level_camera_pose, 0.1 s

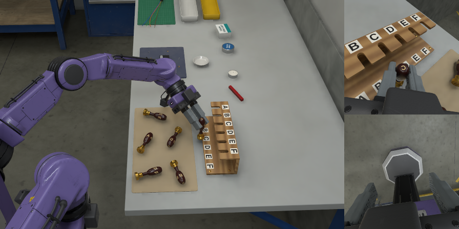R -182 758 434, 0 100 0, 1 0 -100, 94. L 97 944 969, 58 56 -59, -71 -1 -70, 22. Base. Camera 1867, 0 68 73, 100 0 0
R454689358500600500501500400094 L524736492558556441429499430022 B500500500

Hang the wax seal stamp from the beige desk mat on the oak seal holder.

L526732492558556441429499430000
